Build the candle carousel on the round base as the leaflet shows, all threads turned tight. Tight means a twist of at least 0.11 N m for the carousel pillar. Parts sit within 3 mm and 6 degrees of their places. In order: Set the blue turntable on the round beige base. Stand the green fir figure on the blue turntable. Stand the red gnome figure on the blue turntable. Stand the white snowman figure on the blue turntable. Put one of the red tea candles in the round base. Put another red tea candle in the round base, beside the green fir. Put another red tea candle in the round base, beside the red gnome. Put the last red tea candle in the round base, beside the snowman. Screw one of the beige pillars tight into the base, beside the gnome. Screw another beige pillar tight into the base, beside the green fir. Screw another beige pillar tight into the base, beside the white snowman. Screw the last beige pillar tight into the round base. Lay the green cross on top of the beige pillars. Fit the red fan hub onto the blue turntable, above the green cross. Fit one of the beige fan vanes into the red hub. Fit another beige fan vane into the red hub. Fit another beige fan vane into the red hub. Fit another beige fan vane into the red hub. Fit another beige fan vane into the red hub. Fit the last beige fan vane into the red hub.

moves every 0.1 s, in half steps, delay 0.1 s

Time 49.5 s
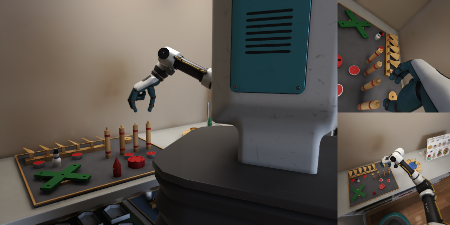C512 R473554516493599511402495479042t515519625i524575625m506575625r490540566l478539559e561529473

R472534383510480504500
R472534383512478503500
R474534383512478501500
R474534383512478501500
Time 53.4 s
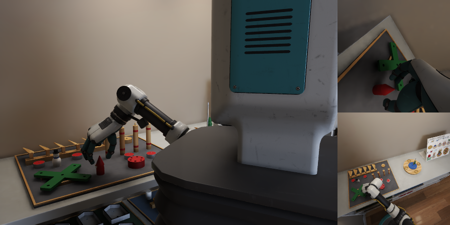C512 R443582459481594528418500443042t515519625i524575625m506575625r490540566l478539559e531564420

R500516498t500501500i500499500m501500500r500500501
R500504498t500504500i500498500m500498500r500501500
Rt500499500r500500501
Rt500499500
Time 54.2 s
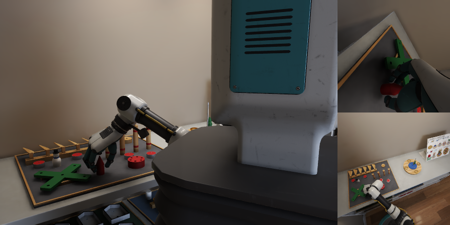C512 R444589459480594529417500444028t515525624i524569625m506569625r490540566l478539559e533565418

Ri500495500m500495500
Rt500504500i500495500m500495500
Rt500504500i500495500m500495500
Rt500502500i500499500m500499500
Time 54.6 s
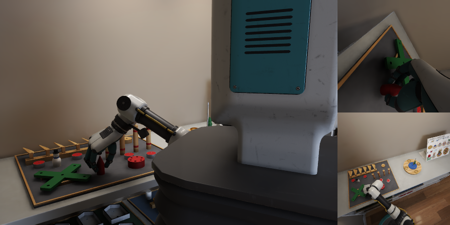C512 R444589459480594529417500444021t515528625i524564626m506564625r490540566l478539559e533565418

Rt500506498i499498499m500499499r500500498l500500499
Rt501511497i499496498m500497498r500500497l501500497
Rr500500497
Ri499494498m500495498r500500497l501501497
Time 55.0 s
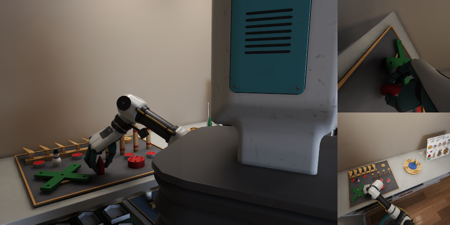C512 R444589459480594529417500444019t515529624i524564625m506563625r490540564l479539557e533565418

Rr500500497
Ri499494499r500500497l500500498
Rr500500497l500500498
hold
R502484502r500501497l500501498
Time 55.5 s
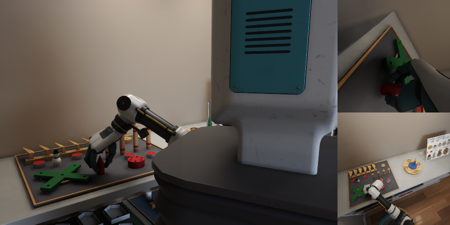C512 R444589459480594529417500444019t515529624i524563626m506563625r490540560l479540554e533565418

R506464510500504500500
R517446529500512500500
R531438553500524500500r500501499l500501498
R540438570500530500500
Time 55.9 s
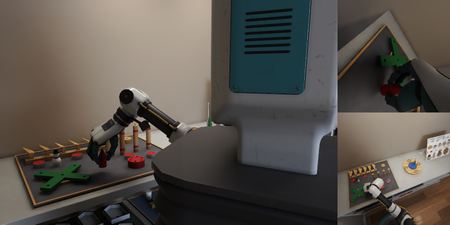C512 R446582463482594530415500448019t515529624i524563626m506563625r490541557l478541552e534564421

R542442576500534500500
R542444578500536500500r499501499
R542444578500536500500
R544442580500536500500
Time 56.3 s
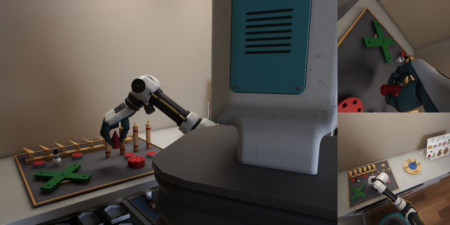C512 R454572479489594533405500470019t515529624i524563626m506563625r490542556l478542551e541561435

R544444580500536500500
R542444580500534500500
R542444578502534500500
R538448570502532500500
